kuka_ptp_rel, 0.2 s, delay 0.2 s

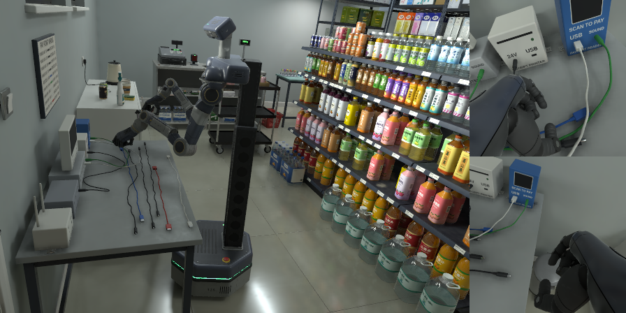R joints 23 17 9 112 31 -102 -11, 444 -273 157, 0 34 -94, 100 0 0, 13, tips 17 27 106, 17 67 107, 7 44 74, -10 40 66, -21 39 60. L joints -3 25 -37 82 -12 -69 74, 550 -12 45, 14 -33 -93, -91 -40 0, 14, tips 17 -27 106, 17 -68 107, 6 -43 74, -10 -40 66, -21 -39 60. Torso joints 613. Base. Camera 106 1787 752, -10 -92 -37, -99 6 10

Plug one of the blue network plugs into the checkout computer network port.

R: PTP_REL {A1 0.02, A2 0.02, A3 0.01, A4 -0.05, A5 0.01, A6 0.00, A7 -0.03}
R: GRIP(13.3)
L: PTP_REL {A1 0.04, A2 -0.04, A3 -0.02, A4 -0.11, A5 0.08, A6 0.52, A7 0.03}
L: GRIP(13.7)
